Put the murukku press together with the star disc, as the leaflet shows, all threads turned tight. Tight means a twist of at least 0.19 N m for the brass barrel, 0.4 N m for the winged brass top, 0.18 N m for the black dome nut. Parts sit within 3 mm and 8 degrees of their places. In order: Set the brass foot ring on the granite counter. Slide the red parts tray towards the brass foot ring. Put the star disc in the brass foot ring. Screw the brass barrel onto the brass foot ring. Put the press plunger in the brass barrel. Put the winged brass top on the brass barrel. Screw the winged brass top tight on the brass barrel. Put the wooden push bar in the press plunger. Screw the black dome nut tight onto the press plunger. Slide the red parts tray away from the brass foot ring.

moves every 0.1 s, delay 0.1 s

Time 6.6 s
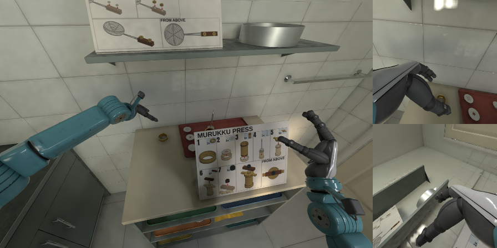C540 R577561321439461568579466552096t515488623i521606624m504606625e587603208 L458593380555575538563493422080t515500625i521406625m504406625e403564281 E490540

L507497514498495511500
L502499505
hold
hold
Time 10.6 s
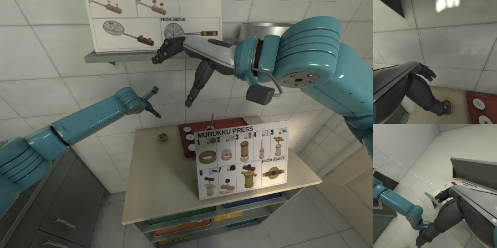C540 R494530324440575529440434545096t515488623i521606624m504606625e603544303 L460592384542582538567500426080t515500625i521406625m504406625e413558288 E490540

R516503505504507487500e507477494
R516502506504507488500e507480494
R515501505503507490500e505482495
R513501504502506492500e503484494
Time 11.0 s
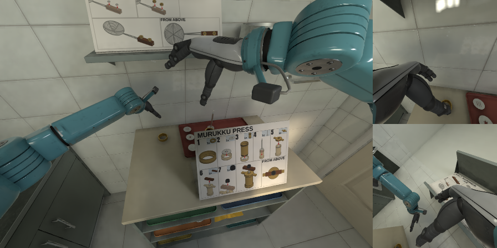C540 R501531327456582538433442547096t515488623i521606624m504606625e606534301 L460592384542582538567500426080t515500625i521406625m504406625e413558288 E490540

R512500503502505493500e504486494
R510500502502504494500e502490496
R507499502501503496500e501494498
R504500501500502498500e502496498
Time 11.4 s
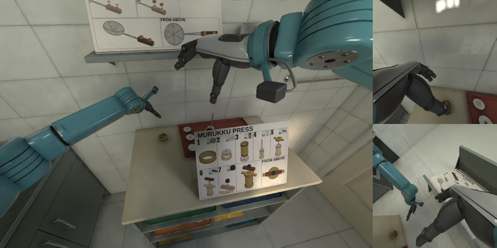C540 R507532328469584544431448551096t515488623i521606624m504606625e608529299 L460592384542582538567500426080t515500625i521406625m504406625e413558288 E490540

R502500501500501499500
hold
hold
hold
R500502500e498505502 L500502500e502506500
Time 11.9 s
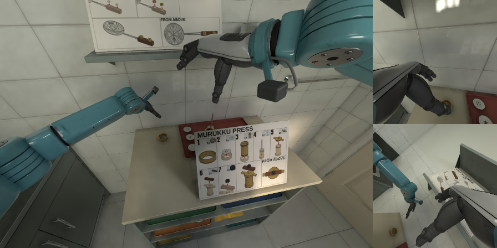C540 R508532329471585544431449552096t515488623i521606624m504606625e608528298 L460592384542582538567500426080t515500625i521406625m504406625e413558288 E490540

R500508500e496515506 L500508500e504520499
R499515501e495525509 L500515500e505532500
R499521501e494531510 L500522501e505539500
R500525501e495533510 L501526501e506542500
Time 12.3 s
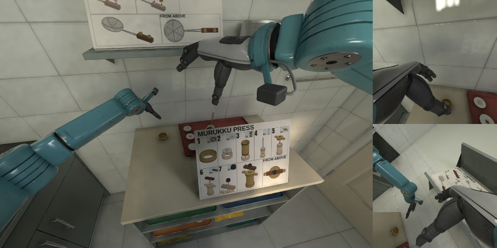C540 R508533328471585544431449552096t515488623i521606624m504606625e607531300 L460593384542582538567500426080t515500625i521406625m504406625e414563287 E490540

R500526501e496533509 L500527500e506541500
R500523501e496529508 L500524500500499500500e504536501
R500523500e496528508 L500523500e504534502
R500521500e496526508 L500521501e503532502
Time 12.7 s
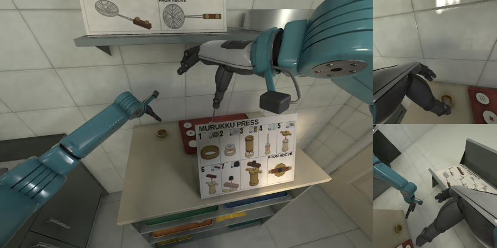C540 R508534326471585544431449552096t515488623i521606624m504606625e606535301 L461595381542582538568499426080t515500625i521406625m504406625e417571285 E490540

R500521500499500500500e496525508 L500521500e503532502
R500521500e496525508 L500521500e503532502
R500522500e496526508 L500522500e503533502
R500521501e496526509 L501522500e504533502
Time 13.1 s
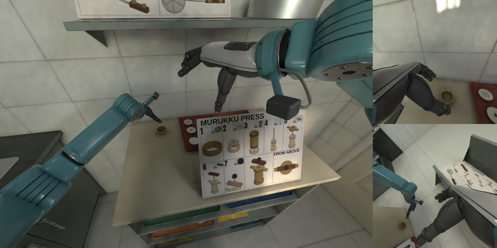C540 R509534323471585544431450552096t515488623i521606624m504606625e605537301 L461595378542582538568499427080t515500625i521406625m504406625e419575282 E490540

R500522500e496526509 L500522500e504533502
R500522500e496526509 L500522500e505533502
R500521500e495525509 L500521500e505533502
R500521500e495525510 L500520500e507533502
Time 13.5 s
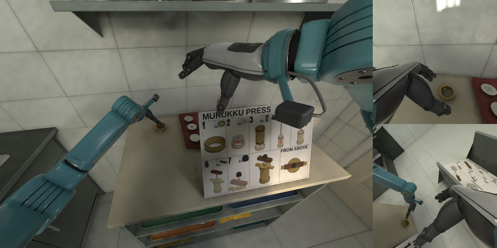C540 R509534319471585544431450552096t515488623i521606624m504606625e604538301 L462595375542582538568499427080t515500625i521406625m504406625e421579279 E490540

R500520499e494524510 L500520500e508534501
R500516498e493522511 L500516500e509532502
R500510498501500500500e492516511 L500510500e510528503
Re494509507 L501503499e510518501
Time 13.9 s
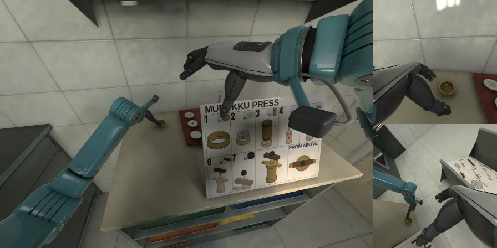C540 R510533316471585543431450552096t515488623i521606624m504606625e602540302 L462594371542582538568499427080t515500625i521406625m504406625e425585277 E490540

Le507507499
R500499499
hold
L499502501
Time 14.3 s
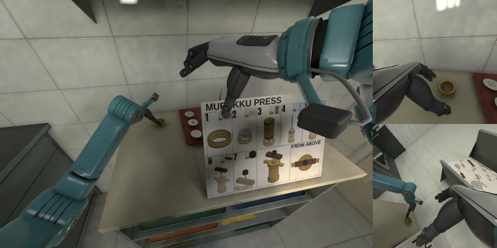C540 R510531314471585544431449552096t515488623i521606624m504606625e601539302 L463591370542582539568500427080t515500625i521406625m504406625e428586276 E490540

hold
L500500500m500501500
Lt500503500i498497500m500514497
Lt500507500i496493500m500533484
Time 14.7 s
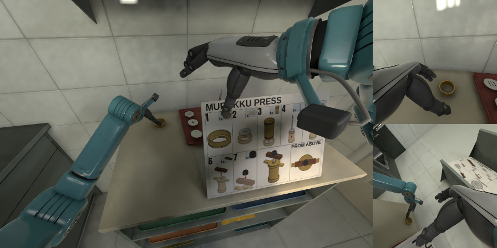C540 R510531314471585544431449552096t515488623i521606624m504606625e601539302 L463592370542582538568499427080t515501625i521405625m504407625e428586276 E490540

Lt500510499i495491499m501544463
Lt500508498i496493498m502531458
Lm501515472
Lm501504489
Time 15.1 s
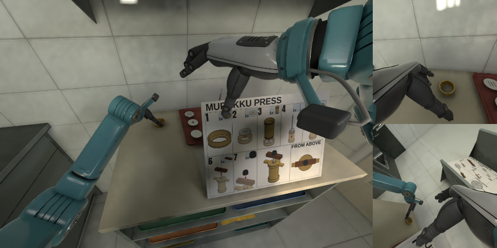C540 R510531314471585544431449552096t515488623i521606624m504606625e601539302 L463592370542582538568499427071t515510624i516396624m505452590e428586276 E490540

Lm501502493
hold
hold
hold
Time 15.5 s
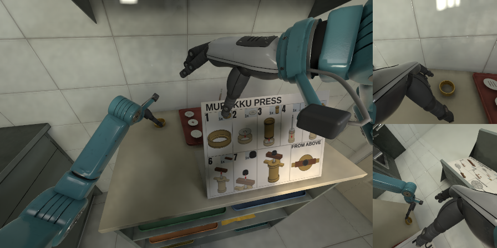C540 R510531314471585544431449552096t515488623i521606624m504606625e601539302 L463592370542582538568499427071t515512623i515395624m507456574e428586276 E490540

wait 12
L502512514501500500500t500494502i500502501e498493505
L504523528t500490502i500507502e503488509
L503527532t500491501i500510501
L504524527i500506500
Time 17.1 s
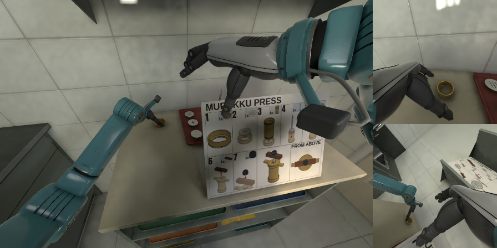C540 R510531314471585544431449552096t515488623i521606624m504606625e601539302 L464597376542582539568500427065t515507624i515398625m507457574e428584278 E490540

L503522520t500497500i500503500
L502519513t500490501i500509501m500500499
L501517506t500499500i500501500m499500500
L500514502
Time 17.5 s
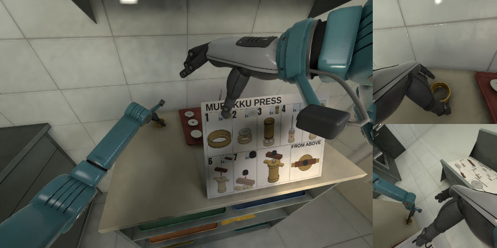C540 R510531314471585544431449552096t515488623i521606624m504606625e601539302 L465606384542582539568500427052t515499625i515407626m507456574e433581281 E490540

L500509500m500500501
hold
hold
hold
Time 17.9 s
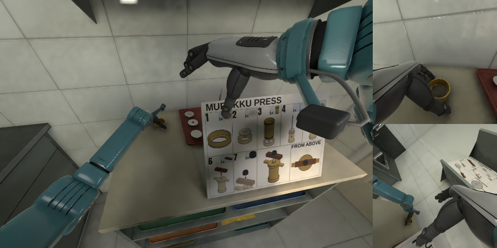C540 R510531314471585544431449552096t515488623i521606624m504606625e601540302 L465610385542582539568500427054t515500624i515406625m506457575e434582280 E490540

Lt500495500i500505500
hold
Lt500495500i500505500
Lt500496500i500505500
Lt500496500i500505500
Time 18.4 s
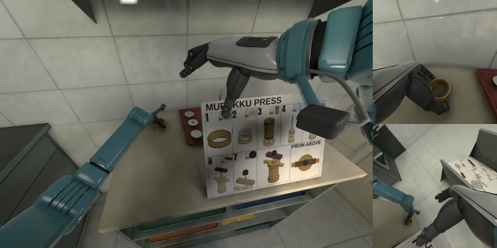C540 R510531314471585544431449552096t515488623i521606624m504606625e601540302 L465610385542582539568500427046t515495624i515412625m506457575e434582280 E490540

Lt500496500i500505500
Lt500496500i500505500
Lt500496500i499500500
Lt500496500i500499500
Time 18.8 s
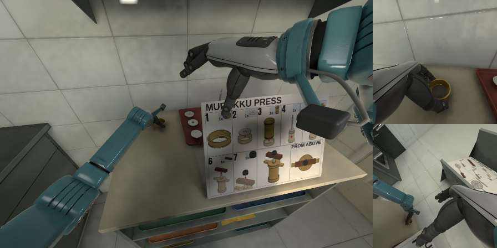C540 R510531314471585544431449552096t515488623i521606624m504606625e601540302 L465610385542582539568500427039t515491624i515417625m506457575e434582280 E490540

Lt500501500i500501500
Lt500497500i501506500m500500499
Lt500493500i501510500m500500497
Lt501490499i501511499
Lm500500497
L499493493500502500500t500489499i500511499m500500497
L496480481500504500500m500500497
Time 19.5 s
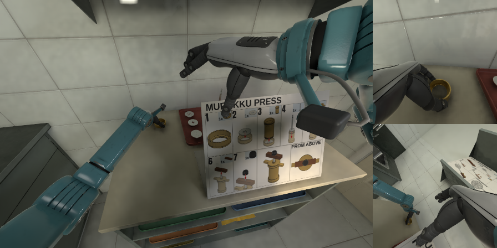C540 R510531314471585544431449552096t515488623i521606624m504606625e601540302 L465610385542582539568500427036t515489624i515419625m506456572e434582280 E490540

L493477467500505500500m500500497
L491486455500507500500t501489499m500500497e466520476
L491496448500508500500e463522469
L490500445500508500500m500500497e465521466
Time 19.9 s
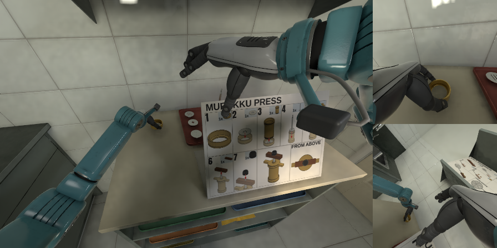C540 R510531314471585544431449552096t515488623i521606624m504606625e601540302 L463603375544582537564500423036t515489624i514419625m506456568e424588274 E490540

L491501445499508500500e467518465
L490501446499508500500e468513465
L490500446499508500500m500499498
L490500445499508500500
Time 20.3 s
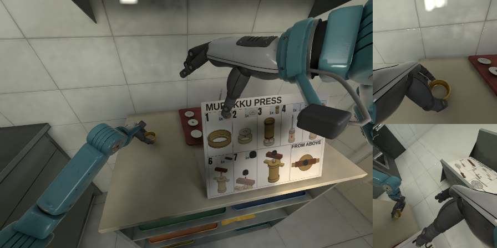C540 R510531314471585544431449552096t515488623i521606624m504606625e601539302 L458603349548582532554501416036t515489624i514419625m506456565e410596259 E490540

L491501445499508500500
L491503447499508500500
L492508454499507499500e472496459
L494515465499506499500
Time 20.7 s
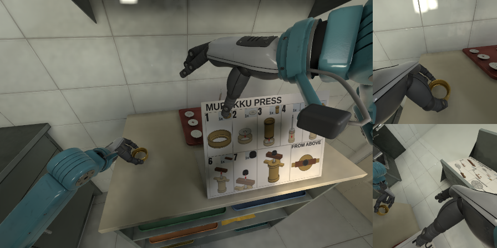C540 R510531314471585544431449552096t515488623i521606624m504606625e601540302 L455603327551582526544501410036t515489624i514419625m506455563e399598242 E490540

L496516479500505500500
L498509491
hold
hold
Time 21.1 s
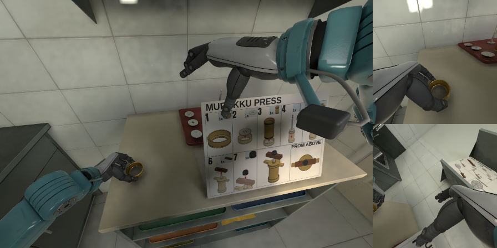C540 R510531314471585544431449552096t515488623i521606624m504606625e601540302 L453608317553582523539501408036t515489624i514419625m506455563e392597231 E490540

L500502499501500500500
L501504499503500501500
L500504499
L500502500
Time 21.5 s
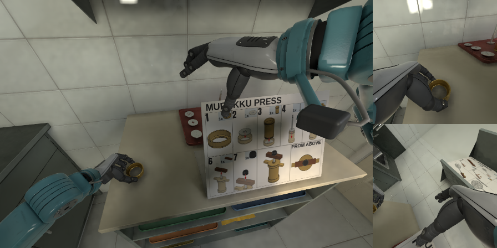C540 R510531314471585544431449552096t515488623i521606624m504606625e601540302 L453609316552582524538503408036t515489624i514419625m506455563e392597229 E490540

L500502500
hold
hold
Lt499492500i501508500
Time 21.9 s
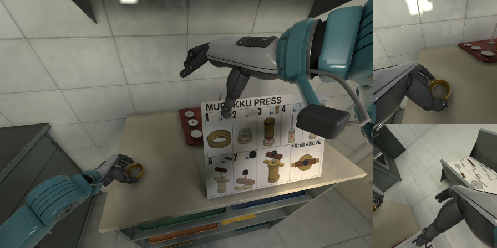C540 R510531314471585544431449552096t515488623i521606624m504606625e601540302 L453610316552582525538504408036t516488624i514419625m506455563e393597229 E490540

Lt500498500i501503500
Lt500501500i500499500
Lt500502500
Lt500502500i500499500
Lt500502500i500498500
Lt500506500i500494500m500500502
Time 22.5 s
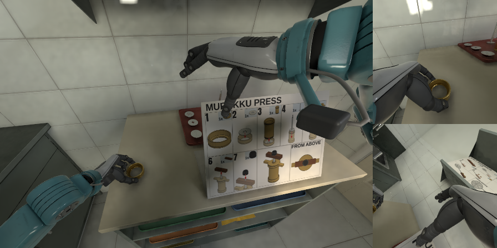C540 R510531314471585544431449552096t515488623i521606624m504606625e601540302 L453610316552582525538504408040t516490624i515417625m506455563e393597229 E490540

Lt499510500i500492500m500501506
Lt499510500m500500506
Lm500500506
Lt499504499m500500505
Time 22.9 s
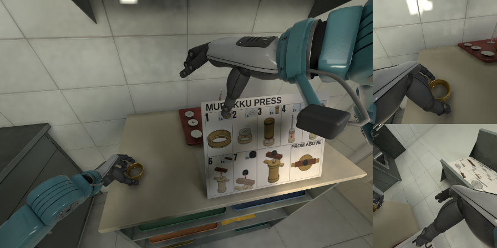C540 R510531314471585544431449552096t515488623i521606624m504606625e601540302 L453610316552582525538504408051t516499625i514409626m506456568e393597229 E490540

Lm500501504
L500497501501501501500t499500500i501500500
L503480504503505505500t499499500
L508463509505511509500t500497501m500500501
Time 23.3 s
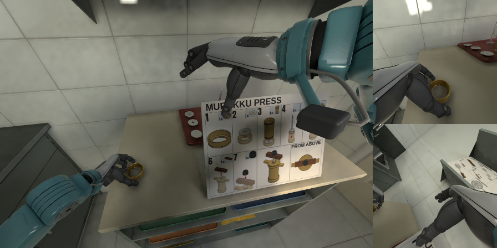C540 R510531314471585544431449552096t515488623i521606624m504606625e601540302 L453609317551582525537505407054t515502624i515409626m506457573e393597229 E490540

L516465517507518514500t501496500
L523479525508522518500
L527489529509523519500
L528493530510524519500
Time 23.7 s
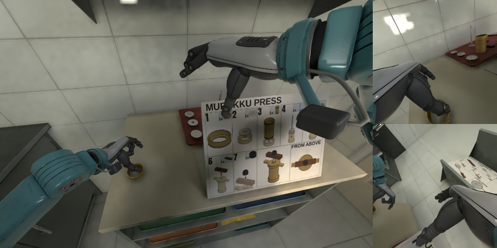C540 R510531314471585544431449552096t515488623i521606624m504606625e601539302 L460597325538590522509520402050t515498624i515409626m506457574e393592244 E490540

L529496530511524519500
L529497530511524519500
L528497530510524519500
L528497530510524519500
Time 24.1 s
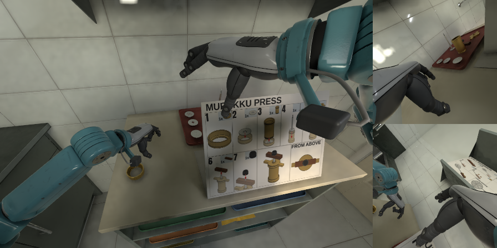C540 R510531314471585544431449552096t515488623i521606624m504606625e601539302 L471596337520595525468530410050t515498624i515409626m506457574e399586260 E490540

L528498529510524519500
L527498528510524519500
L527498528510524519500
L527498528510524519500
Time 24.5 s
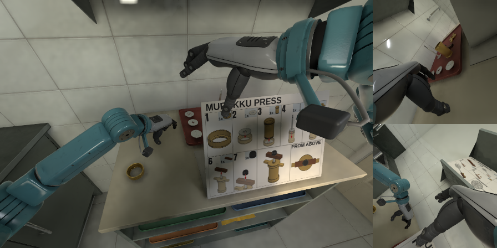C540 R510531314471585544431449552096t515488623i521606624m504606625e601539302 L482595350503594534432527432050t515498624i515409626m506457574e407577274 E490540

L526498527511524519500
L526498527511524519500
L526499527510524519500
L524499525509523518500
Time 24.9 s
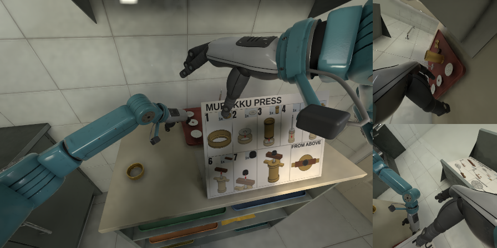C540 R510531314471585544431449552096t515488623i521606624m504606625e601539302 L493594362492587548408511464050t515498624i515409626m506457574e419567284 E490540

L515499515506515512500
hold
hold
L499500500
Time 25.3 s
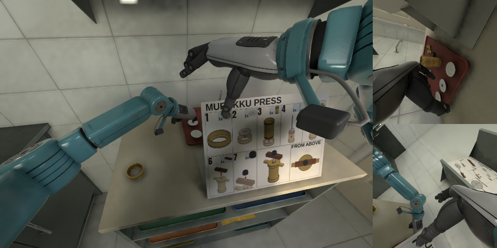C540 R510531314471585544431449552096t515488623i521606624m504606625e601539302 L498593368489582556402500481050t515498624i515409626m506457574e429560289 E490540

hold
L500502502t500493500i500505500
L499505504t500487500i500511500
L499507505t500487500i500511500
L499508506t500488500i500511500
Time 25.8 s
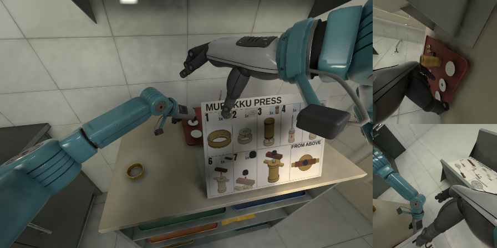C540 R510531314471585544431449552096t515488623i521606624m504606625e601540302 L497594368489582556402500481041t515491624i515414626m506457574e429561289 E490540

L499508506501500500500t500490500i500512500
L499507506t500491500i500511500
L499508506t500500499i500503499
L499508506t500495499i500507498m500500498
